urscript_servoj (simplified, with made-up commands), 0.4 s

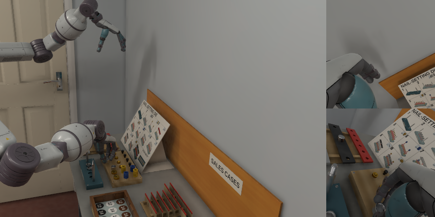R joints 50 48 -56 102 49 -50 13, 674 -172 69, 3 1 -100, 82 57 3, 17, tips 22 39 153, 34 77 155, 9 76 154. L joints 93 29 -47 90 50 -103 41, 801 132 586, 0 0 -100, -100 0 0, 119, tips 22 14 152, 30 -130 154, 6 -130 154. Torso joints 546. Base. Camera 236 -1608 888, 44 83 -34, 89 -45 5
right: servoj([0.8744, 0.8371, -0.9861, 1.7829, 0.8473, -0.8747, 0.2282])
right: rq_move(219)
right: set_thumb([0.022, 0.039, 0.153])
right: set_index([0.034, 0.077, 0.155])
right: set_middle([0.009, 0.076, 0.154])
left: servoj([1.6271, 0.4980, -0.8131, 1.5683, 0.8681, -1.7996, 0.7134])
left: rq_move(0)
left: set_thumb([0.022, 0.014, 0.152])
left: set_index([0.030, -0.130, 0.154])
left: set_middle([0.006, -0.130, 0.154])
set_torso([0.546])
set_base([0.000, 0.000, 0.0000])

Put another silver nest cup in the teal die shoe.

right: servoj([0.7307, 0.8895, -0.9120, 1.9650, 0.5425, -1.0071, 0.6614])
right: rq_move(252)
right: set_thumb([0.022, 0.053, 0.149])
right: set_index([0.033, 0.071, 0.153])
right: set_middle([0.009, 0.070, 0.152])
left: servoj([1.6253, 0.4981, -0.8141, 1.5676, 0.8674, -1.7983, 0.7131])
